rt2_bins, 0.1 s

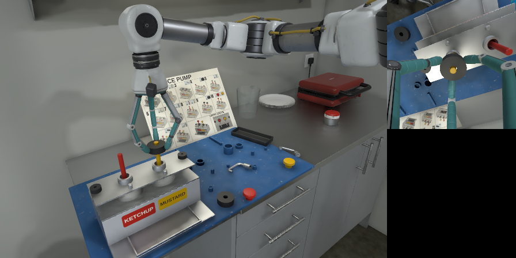R 484 -371 211, 0 0 -100, 95 -31 0, 44, tips 0 -25 199, 25 16 199, -26 15 199. Base. Camera 381 203 525, 1 -90 -43, -100 2 -6

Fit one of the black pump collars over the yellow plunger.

0 128 128 122 128 128 128 213 128 128 128 128 128 128 128 128 128 128 128 128
